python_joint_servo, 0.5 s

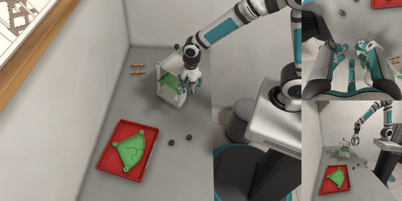R joints -7 13 125 -1 42 56, 474 49 282, 0 -1 -100, 66 -75 1, 40, tips 0 -28 146, 27 -8 146, 17 22 147, -16 23 146, -27 -9 146. Torso joints 706. Base. Camera 233 787 1110, 34 -54 -77, -88 -48 -5
arm.servo_j([-0.120, 0.224, 2.185, -0.010, 0.732, 0.972])
arm.gripper.move(0.040)
arm.move_thumb(0.000, -0.028, 0.146)
arm.move_index(0.027, -0.008, 0.146)
arm.move_middle(0.017, 0.022, 0.147)
arm.move_ring(-0.016, 0.023, 0.146)
arm.move_little(-0.027, -0.009, 0.146)
torso.move(0.706)
base.move(0.000, 0.000, 0.000)

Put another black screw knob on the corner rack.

arm.servo_j([-0.308, 0.474, 2.282, 0.006, 0.385, 0.271])
arm.move_ring(-0.016, 0.024, 0.146)
arm.move_little(-0.028, -0.009, 0.146)
